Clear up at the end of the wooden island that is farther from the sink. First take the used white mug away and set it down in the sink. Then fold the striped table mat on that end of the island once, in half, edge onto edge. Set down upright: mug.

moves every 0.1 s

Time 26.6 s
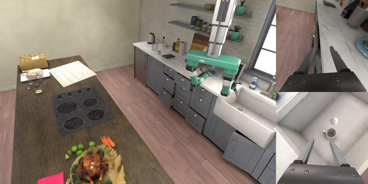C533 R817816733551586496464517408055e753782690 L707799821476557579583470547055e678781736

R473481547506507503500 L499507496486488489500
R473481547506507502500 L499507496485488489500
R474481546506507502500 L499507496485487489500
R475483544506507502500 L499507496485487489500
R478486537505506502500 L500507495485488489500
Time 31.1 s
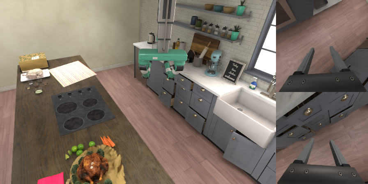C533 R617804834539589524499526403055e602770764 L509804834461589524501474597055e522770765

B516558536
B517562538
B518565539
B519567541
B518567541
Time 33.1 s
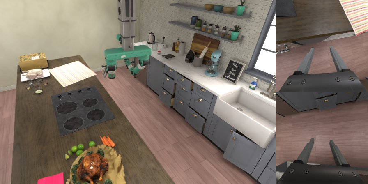C533 R471805860527589537537526411055e484770790 L371804818455589507463474589055e410770760

B528531526
B533537530
B537542534
B540546537
B543548539
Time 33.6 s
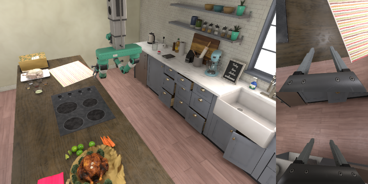C533 R424805868522589540548526416055e450770800 L330804814455589501452474584055e380770761

B545550541
B546552542
B546552542
B545551541
B543549540
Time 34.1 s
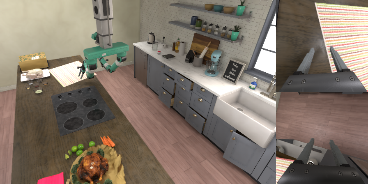C533 R366804871515589543561526425055e403770808 L282804803455589494439474575055e341770758

B541547538
B538543535
B535538532
B530533528
B525528523
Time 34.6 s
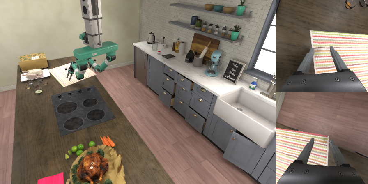C533 R322804866510589545570526433055e365770808 L247804788456589488430474567055e309770751

B520521517
B514514512
B507507506
hold
hold
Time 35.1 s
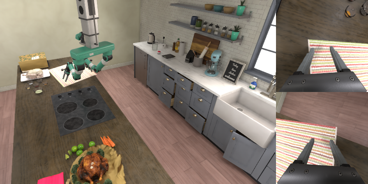C533 R311805864509589545572526435055e353770807 L239804784456589487428475565055e299770748

hold
hold
hold
hold
R500506499498500498500 L500506499498500498500
R501513498495500495500 L501513498495500495500
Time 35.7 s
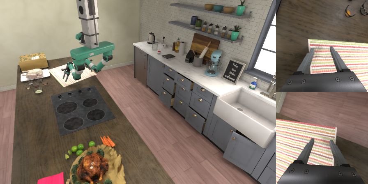C533 R312805864509589545572525435055e353770807 L239805784457589486428475565055e299770749

R502522496491500491500 L501522497491500491500
R503527495489500488500 L502528496489500489500
R503528495489500488500 L502529495490501489500
R503525495491500490500 L502525495492501490500
R502519496494501494500 L502519497495500493500
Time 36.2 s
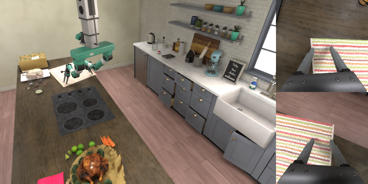C533 R313816863524592532574504433055e348763811 L240816782471592474426496568055e295764752

R501514498 L501514498497500496500
R500511499499500499500 L500511500
R500510500 L500510499
R500507500 L500506500
R500503500 L500503500
